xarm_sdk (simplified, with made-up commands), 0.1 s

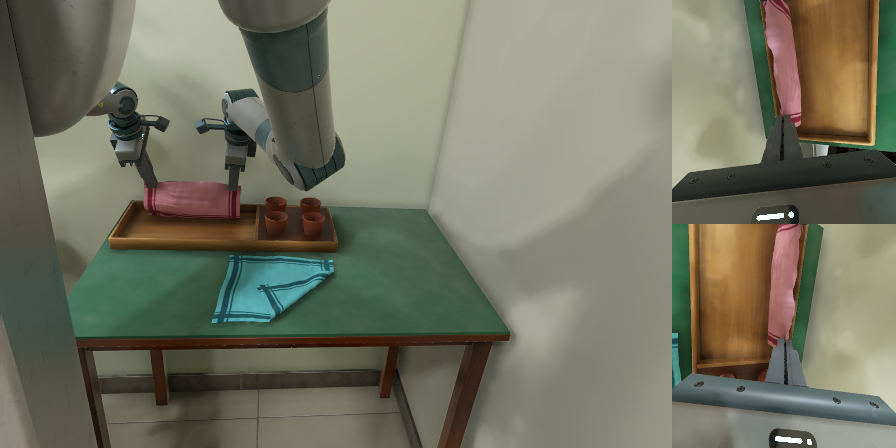R 768 -240 118, 43 7 -90, 90 -11 42, 2. L 786 -35 117, 41 -15 -90, -90 6 -42, 2. Base. Camera -385 -221 591, 86 -23 -45, -21 -97 9
right.set_servo_cartesian([767.9, -239.7, 117.6, 154.7, -6.3, 86.3])
right.set_gripper_position(12)
left.set_servo_cartesian([786.4, -34.5, 117.4, -154.8, -6.5, -96.8])
left.set_gripper_position(12)
base.move(0.0, 0.0, 0.0)

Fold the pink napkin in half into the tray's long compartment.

right.set_servo_cartesian([740.1, -236.8, 91.3, 154.7, -6.3, 86.3])
right.set_gripper_position(10)
left.set_servo_cartesian([758.4, -32.5, 91.0, -154.8, -6.5, -96.9])
base.move(0.0, 0.1, 0.0)
